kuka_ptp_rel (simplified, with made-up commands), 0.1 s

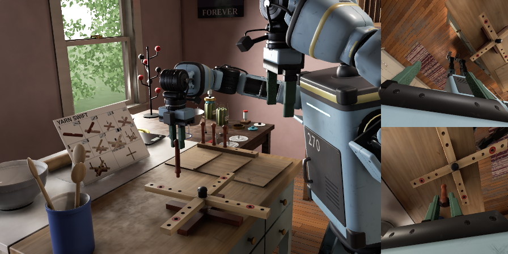R joints 111 21 -91 76 -79 97 8, 517 -112 261, -1 0 -100, -73 68 1, 22. L joints 150 53 -96 106 131 -114 60, 307 271 464, 0 0 -100, 0 -100 0, 110. Torso joints 513. Base. Camera 554 1054 645, -7 -96 -27, -100 8 -3

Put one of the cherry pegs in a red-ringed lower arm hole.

R: PTP_REL {A1 0.23, A2 -0.76, A3 0.16, A4 -0.83, A5 0.15, A6 0.21, A7 0.01}
R: GRIP(21.4)
